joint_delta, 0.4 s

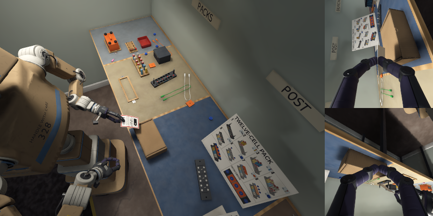R joints 62 57 -81 133 -49 -28 2, 336 -160 985, 34 50 -79, -83 56 0, 0, tips 0 -8 145, 0 6 146. L joints 12 26 -81 125 58 -35 7, 373 56 1013, 86 -42 -28, -31 0 -95, 0, tips 0 4 145, 0 -7 146. Torso joints 602. Base. Camera 533 -371 1869, 8 50 -86, 99 -11 3

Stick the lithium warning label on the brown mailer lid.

R504491499498493496509500t500502499i500496499 L502508500502496501509501t500485492i500523488 B492457500
